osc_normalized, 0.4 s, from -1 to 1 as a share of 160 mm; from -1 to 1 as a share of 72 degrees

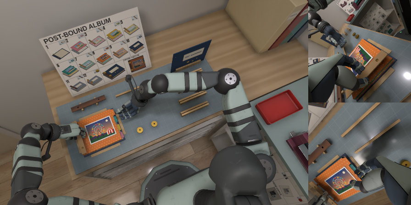R 475 133 97, -1 94 -34, 2 -34 -94, 17, tips 13 24 104, 18 54 106, 4 54 105, -11 55 103. L 456 329 62, -2 -3 -100, 1 100 -3, 17, tips 13 -25 104, 20 -54 105, 5 -54 105, -8 -35 49. Base. Camera 154 119 952, 33 -15 -93, -40 -92 1

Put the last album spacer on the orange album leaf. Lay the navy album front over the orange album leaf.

[0.000, 0.000, 0.000, 0.000, 0.000, 0.000, 0.57, 0.000, 0.000, 0.000, 0.000, 0.000, 0.000, 0.000, 0.000, 0.000, 0.000, 0.000, 0.000, 0.001, 0.004, -0.022, 0.000, 0.000, 0.000, 0.95, 0.000, 0.000, 0.000, 0.000, 0.000, 0.000, 0.000, 0.000, 0.000, 0.000, 0.000, 0.000, 0.000, 0.000, 0.000]
